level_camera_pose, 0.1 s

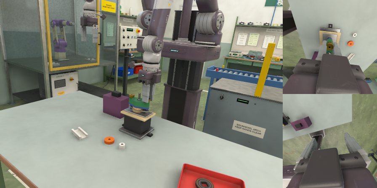R -290 68 1116, -1 100 1, -77 -1 63, 94. L 47 269 757, 0 100 0, -64 0 -77, 23. Base. Camera 438, 2 31 95, 100 -7 0
R428517529499600501423499563094 L512567439500600500436500423023 B500500500

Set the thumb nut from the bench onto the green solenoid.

R427517529 L511567439499600499407499462013
